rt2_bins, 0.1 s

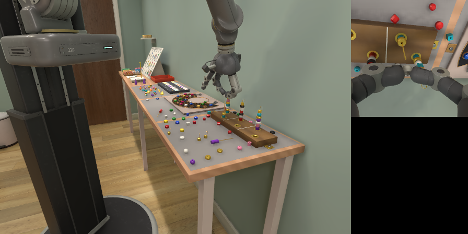R 455 407 922, -4 24 -97, -83 53 17, 6, tips 0 -19 158, 30 111 168, 0 11 160, -30 111 167. Base. Camera 693 -368 1138, -49 79 -36, 86 52 -3

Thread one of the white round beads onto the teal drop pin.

0 128 128 128 128 128 128 255 128 128 128 128 128 128 128 128 128 128 128 128 128 128 128
